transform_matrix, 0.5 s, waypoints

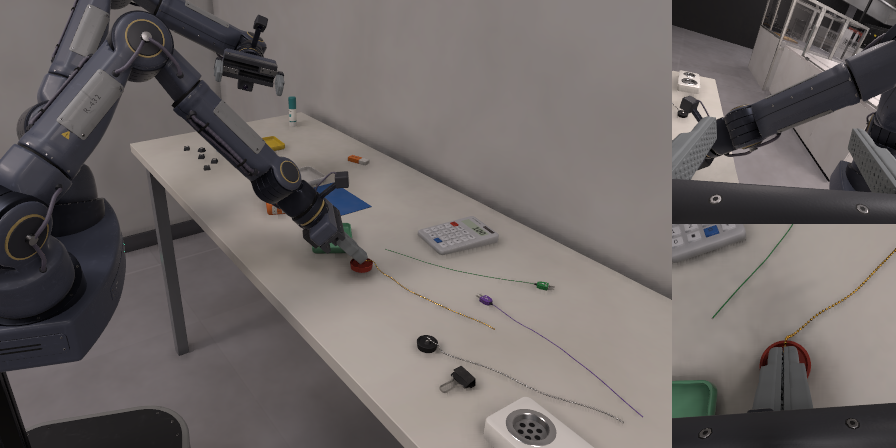R 626 -82 34, 68 -10 -73, -14 -99 0, 0. L 457 143 323, -9 -99 -7, -96 7 28, 110. Camera 357 -1026 618, 20 86 -47, 97 -23 0
right matrix: 0.724 -0.140 0.675 0.626 -0.100 -0.990 -0.098 -0.082 0.682 0.003 -0.731 0.034; gripper: 0.000
left matrix: 0.269 -0.959 -0.090 0.457 -0.090 0.068 -0.994 0.143 0.959 0.275 -0.068 0.323; gripper: 0.110

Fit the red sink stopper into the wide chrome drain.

right matrix: 0.729 -0.101 0.677 0.647 -0.070 -0.995 -0.073 -0.154 0.681 0.006 -0.732 0.095
left matrix: 0.268 -0.959 -0.090 0.457 -0.092 0.067 -0.994 0.143 0.959 0.274 -0.070 0.324
